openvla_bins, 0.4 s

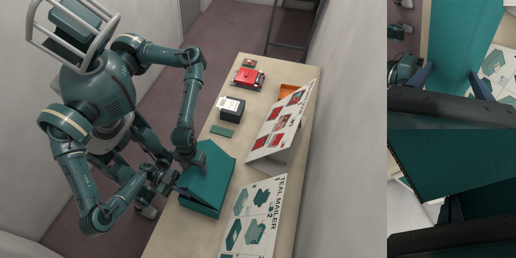R -18 258 944, 88 38 -29, 48 -79 39, 2. L 4 160 931, 20 64 75, 90 18 -39, 80. Base. Camera 1833, -6 -59 -80

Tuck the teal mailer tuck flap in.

128 128 128 127 128 128 0 126 127 127 128 128 128 184 128 128 128
